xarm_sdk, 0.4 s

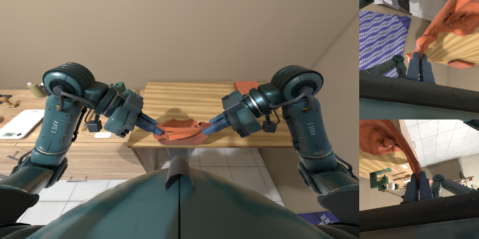R 314 -80 1000, -2 71 -70, -100 1 4, 5. L 312 63 1002, -2 -70 -71, 100 1 -3, 4. Base. Head 0 49. Camera 107 0 1278, 66 0 -75, 0 -100 0
right.set_servo_cartesian([314.2, -79.6, 999.6, 176.9, 45.5, -92.7])
right.set_gripper_position(36)
left.set_servo_cartesian([312.4, 62.8, 1002.5, -177.4, 44.4, 92.2])
left.set_gripper_position(29)
base.move(0.0, 0.0, 0.0)
head.move(-0.1, 48.7)

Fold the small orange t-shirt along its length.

right.set_servo_cartesian([327.1, -79.0, 986.3, 175.0, 45.4, -93.9])
right.set_gripper_position(27)
left.set_servo_cartesian([325.7, 62.6, 988.7, -175.7, 44.4, 93.3])
left.set_gripper_position(0)
base.move(0.2, 0.0, 0.0)
